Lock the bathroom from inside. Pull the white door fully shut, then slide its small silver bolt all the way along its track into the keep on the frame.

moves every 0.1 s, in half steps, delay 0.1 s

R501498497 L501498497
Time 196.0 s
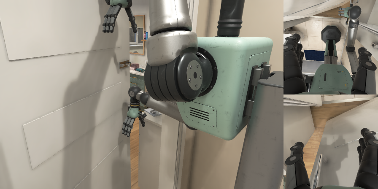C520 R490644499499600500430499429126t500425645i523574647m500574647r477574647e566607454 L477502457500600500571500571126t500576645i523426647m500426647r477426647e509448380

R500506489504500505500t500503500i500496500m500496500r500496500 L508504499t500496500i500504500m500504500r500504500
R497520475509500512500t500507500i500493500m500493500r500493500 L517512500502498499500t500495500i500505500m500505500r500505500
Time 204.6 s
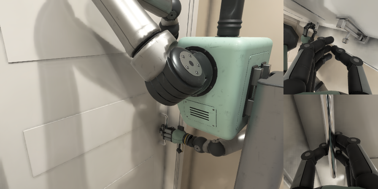C520 R531634480431505572428500431000t500499643i523497642m500511647r477498642e650601426 L530549460510582557533443576000t500509645i523498646m500494647r477498646e465465378

Rr500499500
R501500485i500499499
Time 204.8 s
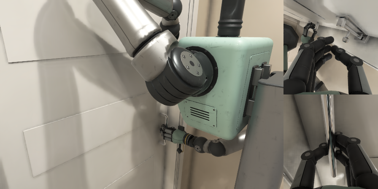C520 R531634480431504572428500431000t500499643i523498643m500511647r477498642e651601426 L530548460510582557533443576000t500509645i523498646m500494647r477498646e465465378

Ri500498499 L501498502
L505498513
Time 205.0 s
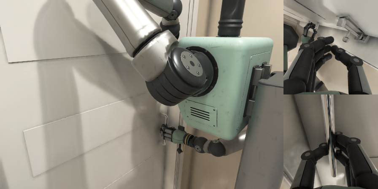C520 R531634480431504572428500431000t500499643i523498643m500511647r477497642e651601426 L530548460510582557533443576000t500509645i523498646m500494647r477498646e465465377

L507498519e511498517
L508500521e511498517
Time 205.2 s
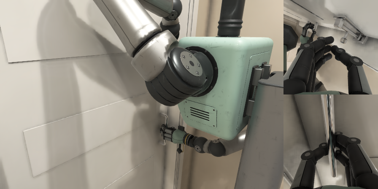C520 R531634480431504572428500431000t500499643i523498643m500511647r477497642e651601426 L531548462510582557533443576000t500509645i523498646m500494647r477498646e466465379

L507498519
L512498515
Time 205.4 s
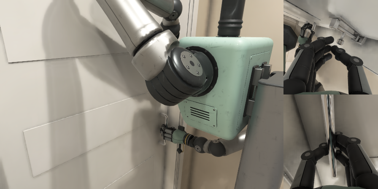C520 R531634480431504572428500431000t500499643i523498643m500511647r477497642e651600426 L531549465510582557533444576000t500509645i523498646m500494647r477498646e468465381

L516498513502500499500
L518498515
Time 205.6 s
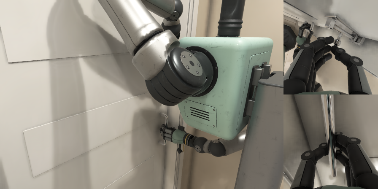C520 R531634480431504572428500431000t500499643i523498643m500511647r477497642e651601426 L533549467510582557533444576000t500509645i523498646m500494647r477498646e469465383

L518496513
L516496509t500495498i500504500m500506498r500503500
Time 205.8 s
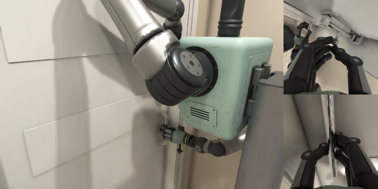C520 R531634480431504572428500431000t500499643i523498643m500511647r477497642e651601426 L535549469510582557533443576000t500509645i523497646m500494647r477498646e471465386

L513498506
L510498503i500504499r500503499
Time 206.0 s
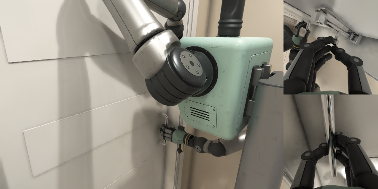C520 R531634480431504572428500431000t500499643i523498643m500511647r477497642e651601426 L536548471510582557533443576000t500508645i523497647m500495647r477499646e472465387

L506498500m500506498
hold
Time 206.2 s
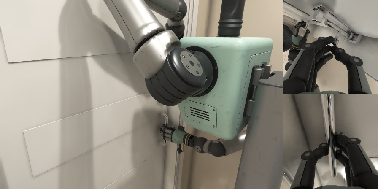C520 R531634480431504572428500431000t500499643i523498643m500511647r477497642e651601426 L537548471510582557533443576000t500508645i523498647m500495648r477501646e473465389

L504498499
Li500504499
hold
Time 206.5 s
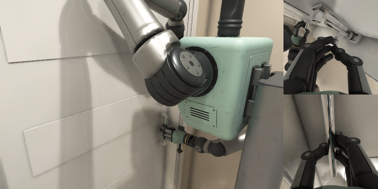C520 R531634480431504572428500431000t500498643i523498643m500510647r477497642e651600426 L537548472510582557533443576000t500508645i523497647m500495648r477501645e473465389

Rt500513493m500489496 L502498495i500504499
Rt500504498i500499500m500496499 L498498484t500500498i500498499m500500498r500494501
Rt500499500i500501500m500501500 L494498472t500509500i500492500m500489500r500486502
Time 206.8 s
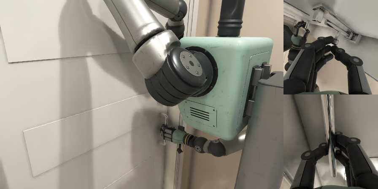C520 R531634480431504572428500431000t500498643i523498643m500511647r477497642e651600426 L537548471510582557533443576000t500508645i523498647m500495648r477501645e473465389

Rr500501500 L492494456t500515500i500480500m500483499r500481501
Rt500500499i500501500m500501500r500502500 L493490447t500515500m500486499r500486500
